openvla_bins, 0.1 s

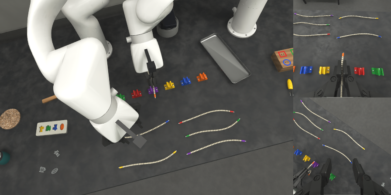R -49 96 630, 35 46 81, -65 75 -14, 52. L 20 -63 797, 22 87 45, -96 26 -3, 4. Camera 810, -9 -40 -91

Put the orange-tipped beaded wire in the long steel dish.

143 130 133 122 127 115 64 127 115 116 128 128 127 0
